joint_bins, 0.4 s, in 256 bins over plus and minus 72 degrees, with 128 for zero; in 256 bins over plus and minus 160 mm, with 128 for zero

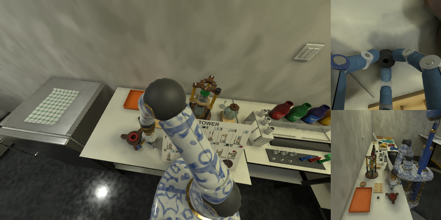R joints -54 38 -6 122 10 21 7, 307 291 21, -1 0 -100, 84 55 0, 22, tips 0 -19 146, 16 9 146, -16 9 147. Torso joints 578. Base. Head 8 53. Camera 13 161 774, 59 8 -80, 14 -99 0

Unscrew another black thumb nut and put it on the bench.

128 128 128 128 128 128 128 12 128 128 128 128 128 128 128 128 128 128 128 128 128 128 128
